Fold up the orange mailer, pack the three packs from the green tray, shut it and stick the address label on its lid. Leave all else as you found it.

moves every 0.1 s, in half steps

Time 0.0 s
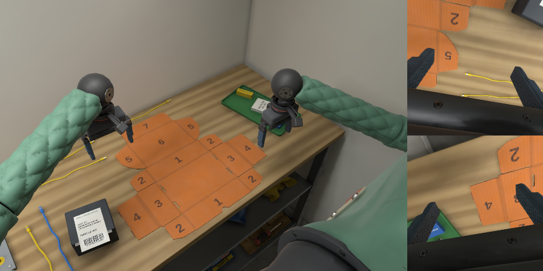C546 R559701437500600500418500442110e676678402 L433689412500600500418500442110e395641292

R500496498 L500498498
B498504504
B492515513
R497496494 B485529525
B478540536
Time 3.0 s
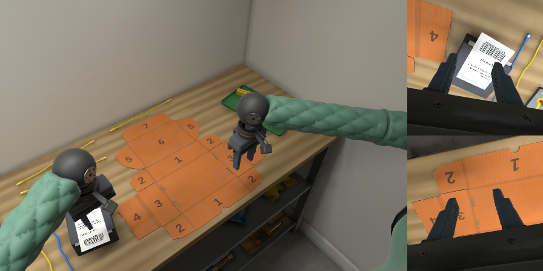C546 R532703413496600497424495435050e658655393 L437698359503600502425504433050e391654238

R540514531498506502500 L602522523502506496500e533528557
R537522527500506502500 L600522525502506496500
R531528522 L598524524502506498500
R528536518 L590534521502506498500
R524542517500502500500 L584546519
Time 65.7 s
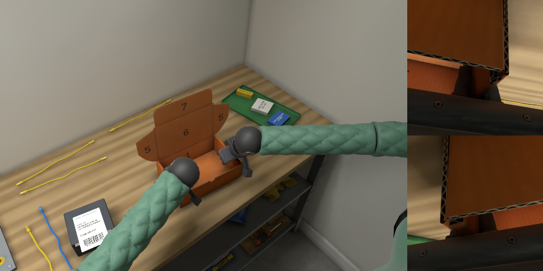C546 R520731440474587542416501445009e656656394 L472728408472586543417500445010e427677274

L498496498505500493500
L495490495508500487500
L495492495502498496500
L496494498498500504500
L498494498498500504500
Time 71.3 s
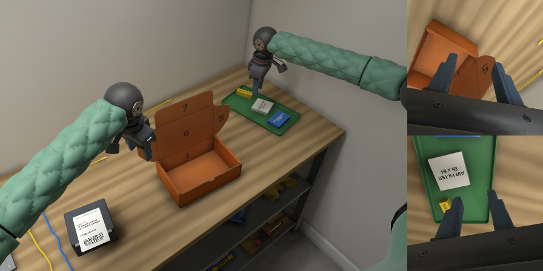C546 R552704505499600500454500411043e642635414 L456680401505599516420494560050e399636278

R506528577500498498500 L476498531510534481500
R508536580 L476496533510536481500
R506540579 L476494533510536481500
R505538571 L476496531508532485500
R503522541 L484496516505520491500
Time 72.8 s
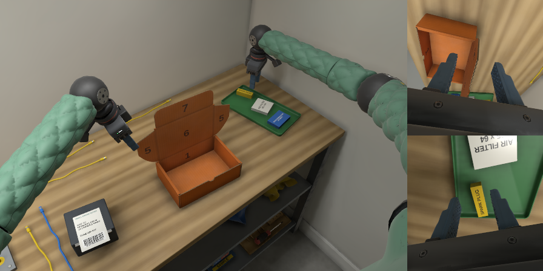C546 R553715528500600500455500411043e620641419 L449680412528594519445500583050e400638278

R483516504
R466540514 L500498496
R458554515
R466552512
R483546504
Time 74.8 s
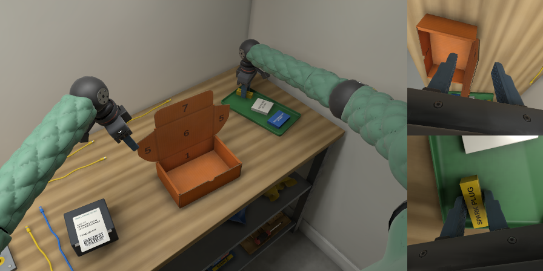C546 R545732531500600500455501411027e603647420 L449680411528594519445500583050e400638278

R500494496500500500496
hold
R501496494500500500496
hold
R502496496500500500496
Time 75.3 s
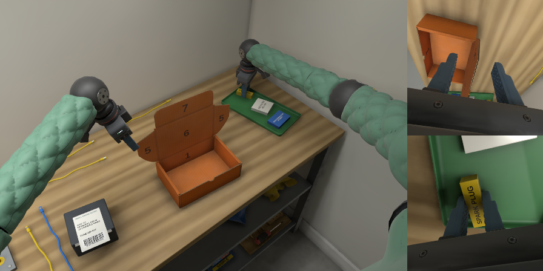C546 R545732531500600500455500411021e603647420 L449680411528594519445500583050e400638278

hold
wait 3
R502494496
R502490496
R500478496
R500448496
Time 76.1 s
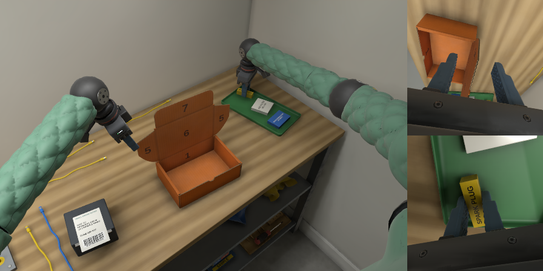C546 R545730531501600500455500411020e603646420 L449680411528594519445500583050e400638278

R501424494e499474512
R503440494 Le508496515
hold
hold
hold
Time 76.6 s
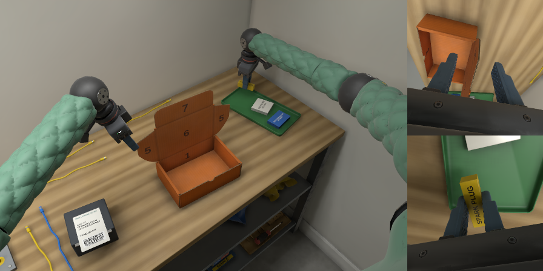C546 R546720531500600500455500411020e608643421 L449680411528594519445500583050e400637278

R502466464502504500500
R505436426
R512420405500504502500
R508426402498506502500
R506440400498508502500
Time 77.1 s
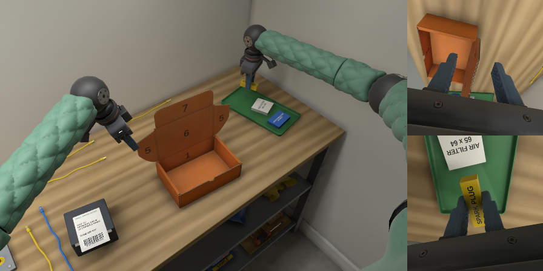C546 R547707515500600501452501412020e630640417 L449679411528594519445500583050e399637278

R505458396498510500500
R506476390498512500500
R508488386498514500500
R509494380498516502500
R509494382500516502500e551478482
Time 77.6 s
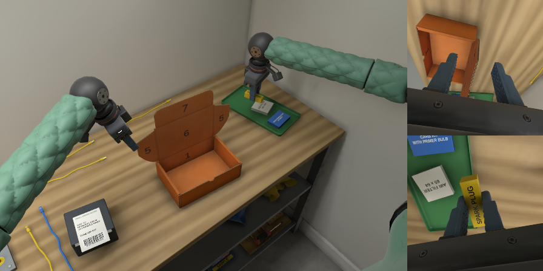C546 R548702487500600501443501418020e650633411 L449680411528594519445500583050e400637278

R509496378500514500500
R507496380498514500500
R499498383498516502500
R487496392500516502500
R464496403500516500500
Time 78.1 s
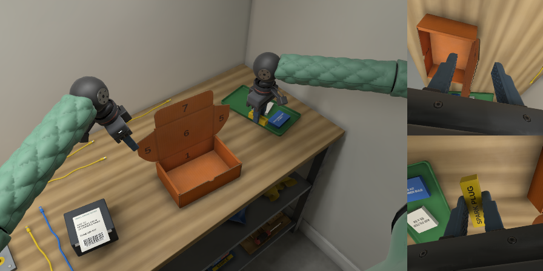C546 R548702458500600501432501427020e663624406 L449680411528594519445500583050e400637278

R440496418498518500500
R417498425498518500500
R407498436500518500500
R403500435500518500500
R403500435500516500500
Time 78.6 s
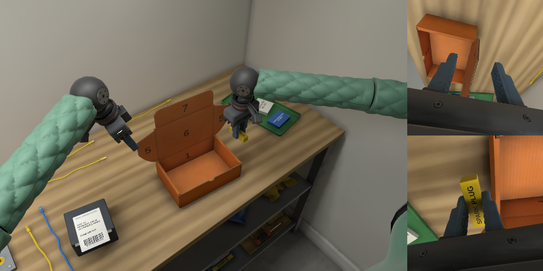C546 R530702442501600500422501437020e650641407 L449680411528594519445500583050e400637279

R403502435500512500500
R403508435500508500500
R411518440500506502500
R424530450500506502500
R446552465
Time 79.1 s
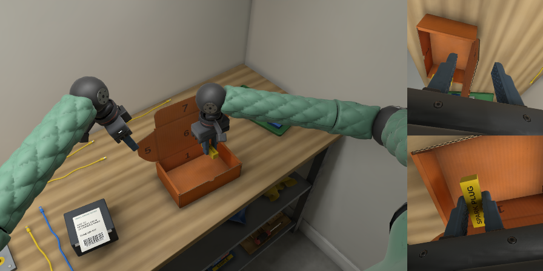C546 R504707425500600500416500445020e629659406 L449680411528594519445500583050e400637279

R467576476
R487594488
R497602494502500500500e480534479
R500574498e485524488
R502542498502500500512
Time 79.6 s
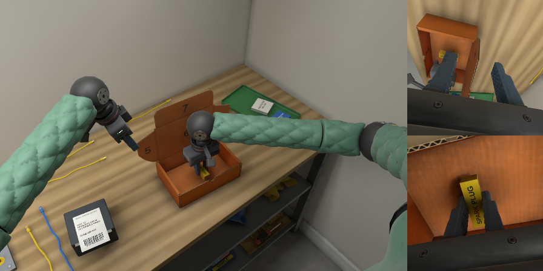C546 R499730422500600500416500446020e624668401 L449680411528594519445500583050e400637279

R500512498
R500502496
hold
hold
hold
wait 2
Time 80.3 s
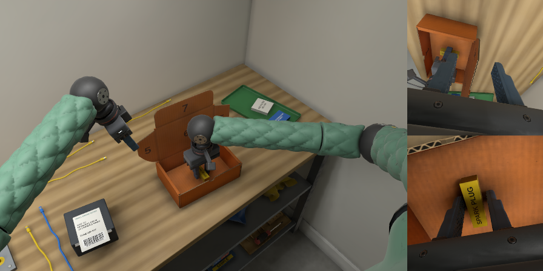C546 R499732422500600501416500446032e624669401 L449680411528594519445500583050e400637279

hold
hold
R500494496
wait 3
R500454498
R500412498
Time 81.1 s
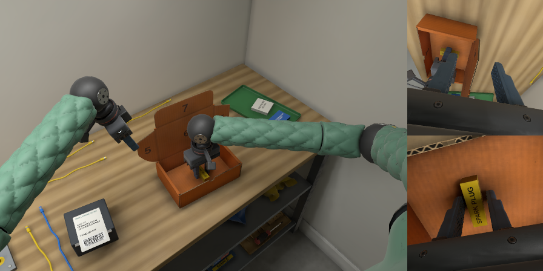C546 R500729422500600500416500446032e625668401 L449680411528594519445500583050e400637279

R504394502
R514404504500500500540
R530422516500498500540
R549444528498498500540
R568466539498496500540
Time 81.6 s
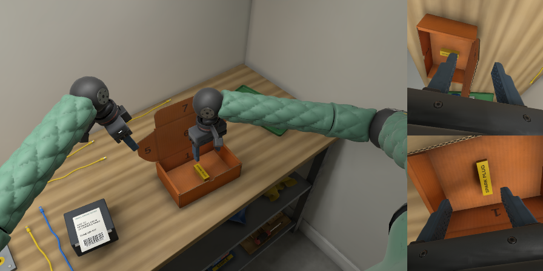C546 R505707426500600500417500445078e631659406 L449680411528594519445500583050e400637279

R583478549500494500529
R590486552500492498500
R590488552500492498500
R588488551500492500500
R588488551500492500500
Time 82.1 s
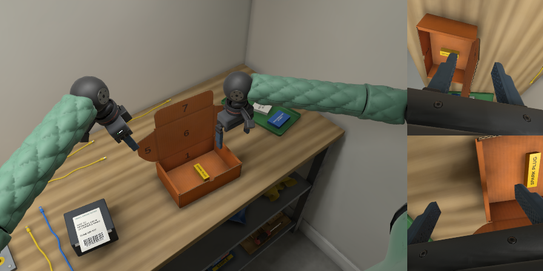C546 R528704440500600500420500439107e650642407 L449680411528594519445500583050e400637279

R590488554500490500500
R590488554502490500500
R586494555502490500500
R583500559500490500500
R581510563500492500500
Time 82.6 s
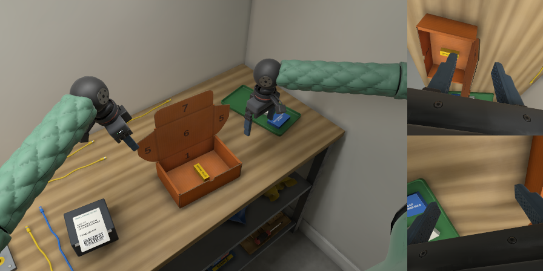C546 R550703454500600500426500432107e665623405 L449680411528594519445500583050e400638279

R578516566500494500500
R578522568500492498500
R576524568500492498500
R574524566502494500500
R574522566502494500500
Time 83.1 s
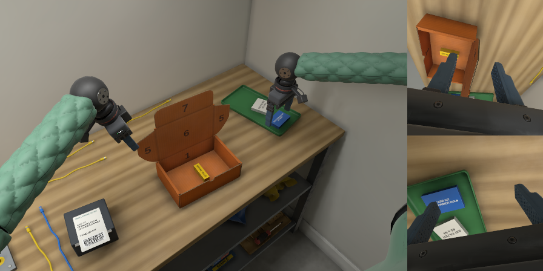C546 R568709471500600500430500428107e670613404 L449680411528594519445500583050e400638279

R574522566502494500500
R569522563500494500500
R545512540500496500500
hold
hold
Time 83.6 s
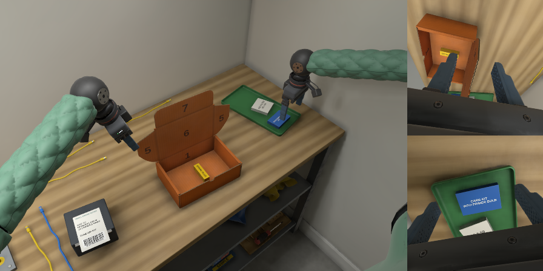C546 R584715485500600499434499425107e671613404 L449680411528594519445500583050e400638278

R499494494502500498500
hold
hold
R486520512
R472542527
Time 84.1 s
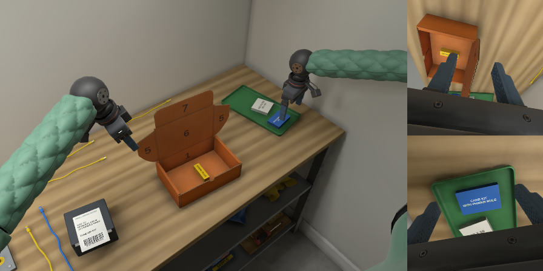C546 R583715486500600501434501425107e670615404 L449680411528594519445500583050e400638279

R466558528e438606508
R473554525
R484544512
R494534499
R500520496
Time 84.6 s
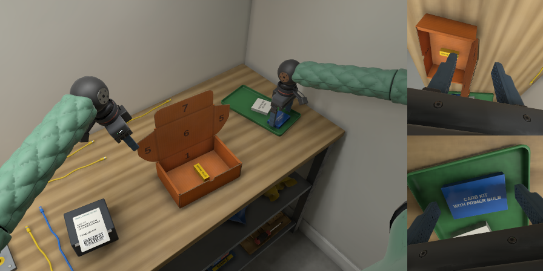C546 R577729492500600500434500425107e661631405 L449680412528594519445500583050e400638278

R502512496
R502504498
hold
hold
R500496496500500500496
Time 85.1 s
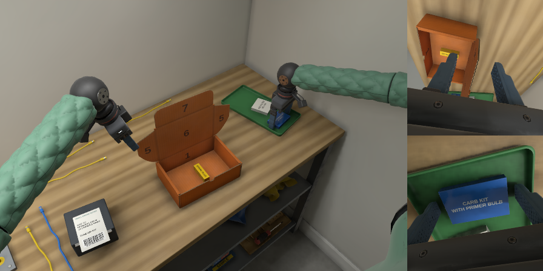C546 R577732492500600500434500425107e660633405 L449680411528594519445500583050e400638278

hold
R500496496500500500496
hold
R502496498500500500496
hold
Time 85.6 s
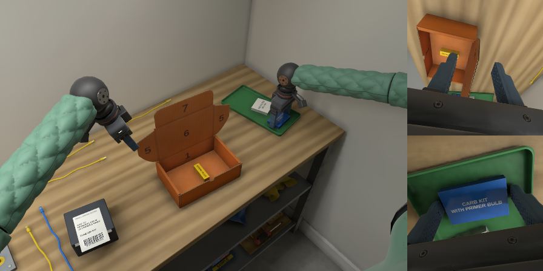C546 R577732492500600500434500425096e660633405 L449680411528594519445500583050e400638278

R500494498502500502496
hold
R500496496500500500496
hold
R502496496500500500496
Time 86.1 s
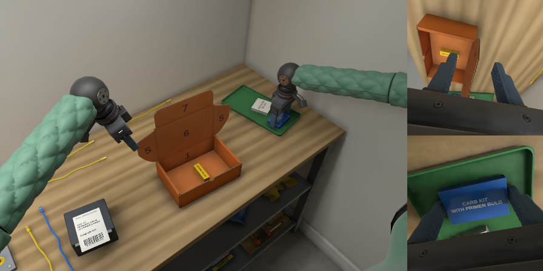C546 R577732492500600500434500425088e660633405 L449680411528594519445500583050e400638278

hold
R500494498500500500496
R500496498
R500496498500500500496
hold
R500494496
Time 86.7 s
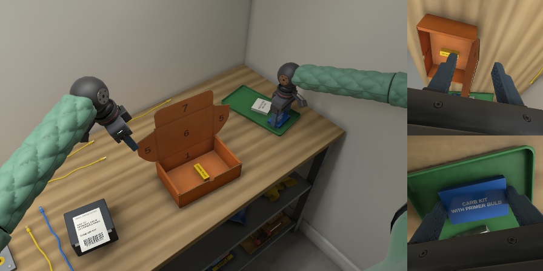C546 R577732492500600500434500425083e660633405 L449680411528594519445500583050e400638278

R500490496
R502478496
R502448498
R502424498
R502438498
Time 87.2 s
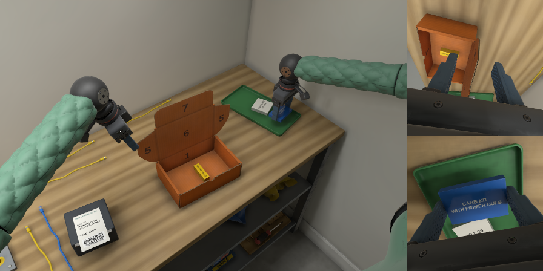C546 R577723492500600500434500425083e663627405 L449680411528594519445500583050e400638278

hold
hold
hold
R500496498
hold
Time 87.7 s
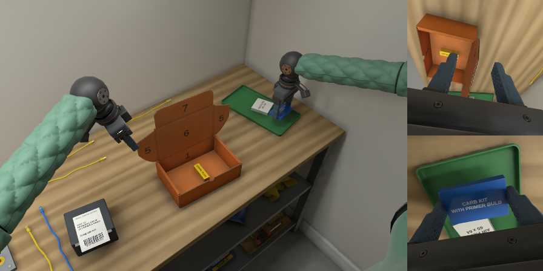C546 R577721492500600500434500425083e663626406 L449680412528594519445500583050e400638279

R490488481502492500500
R471474454502478500500
R458464434500466500500
R453462428500462500500
R453462428500462500500
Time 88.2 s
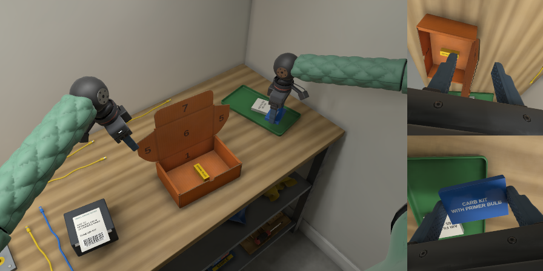C546 R568714479500600501454501411083e666622405 L449680411528594519445500583050e399638278

R452464430500464500500
R452464430498464500500
R452464430498462500500
R453462428500462500500
R451464427500462500500
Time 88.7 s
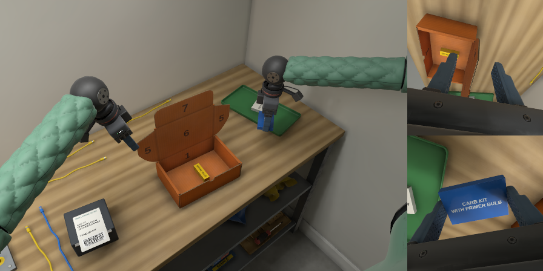C546 R555706461500600501486501401083e666619406 L449680411528594519445500583050e400638279

R446470433500464500500
R437478438500464500500
R431486441500464500500
R422492444498464500500
R420498446498464500500
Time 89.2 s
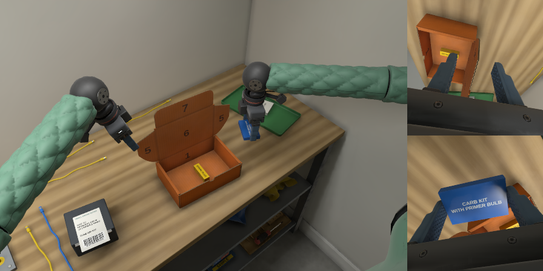C546 R537702446500600500519500402083e659628408 L449680411528594519445500583050e400638279

R418498445500462502500
R418500445502462502500
R416504445500466500500
R418514447500468500500
R429528457500472500500
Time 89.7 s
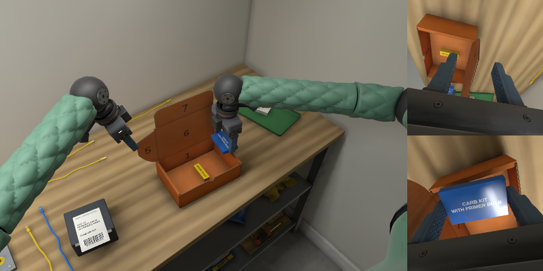C546 R516705433500600500549500413083e643644410 L449680411528594519445500583050e400638279

R446550465500480502500
R467570478
R484588486502498500500
R495598491
R499584496
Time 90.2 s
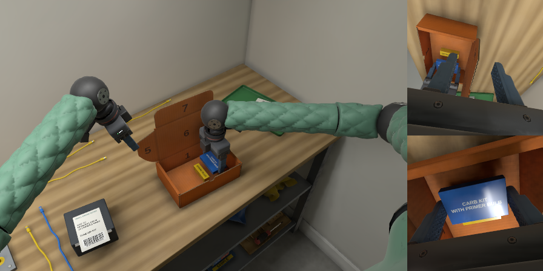C546 R509726429500600500554500416083e634655407 L449680411528594519445500583050e400637279

R502556498500500500500
R500522498500500500513
R500506498
hold
hold
